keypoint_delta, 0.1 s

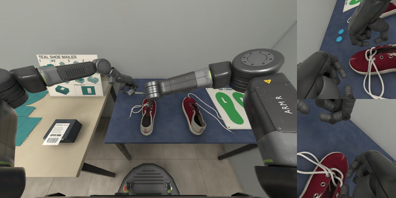R 13 488 389, 3 100 -5, 1 5 100, 5, tips 18 31 106, 18 60 108, 6 43 74, -10 40 66, -21 39 59. L -114 442 436, 4 100 -8, -89 0 -46, 5, tips 18 -32 107, 18 -62 108, 6 -43 74, -10 -40 66, -22 -39 59. Base. Head 0 46. Camera 602, 0 76 66, 100 0 0

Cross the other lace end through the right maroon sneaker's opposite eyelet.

R490515492500500504505500495t500500500i500499500m500501500r500499500l500499500 L500500500503500502495500498t500500500i500501500m500500500r500500500l500500500 B500500500
